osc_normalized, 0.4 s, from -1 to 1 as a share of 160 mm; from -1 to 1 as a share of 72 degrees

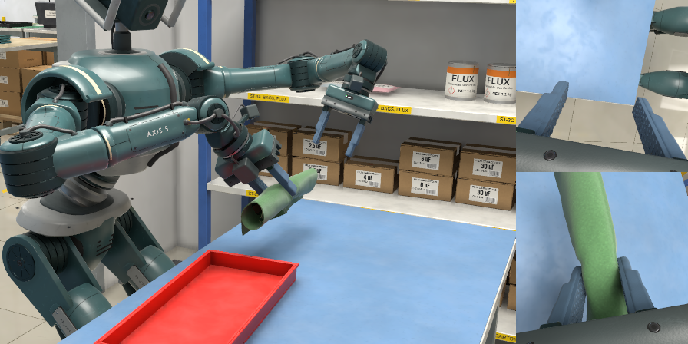R 460 -131 116, 46 51 -73, 84 0 54, 34. L 449 185 142, -23 -35 -91, -97 3 24, 69. Base. Camera 944 -1285 490, -40 88 -26, 91 42 2

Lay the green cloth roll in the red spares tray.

[0.053, -0.589, 0.013, 0.002, 0.001, 0.007, 0.57, -0.018, 0.067, 0.035, 0.012, -0.041, -0.002, -0.26, 0.000, 0.000, 0.000]
